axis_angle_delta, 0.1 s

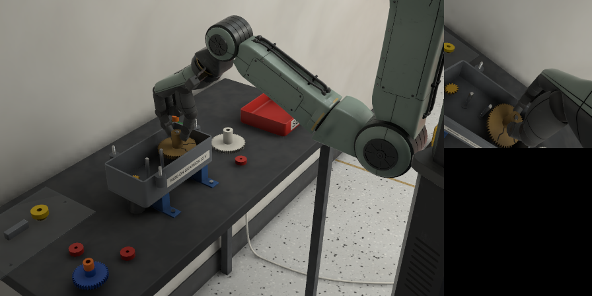R 476 217 929, 1 1 -100, 92 40 1, 8, tips 19 36 148, 21 73 150, 8 53 80, -13 49 72. Camera -471 643 1528, 74 -42 -53, -50 -87 0

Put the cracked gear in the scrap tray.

position: 0.0 0.0 3.1; rotation: -0.38 0.91 0.14 0.2; gripper: 0.0; thumb: 0.1 1.3 -0.3; index: 0.2 -1.2 -0.4; middle: 0.0 0.0 -0.3; ring: 0.0 0.0 -0.2
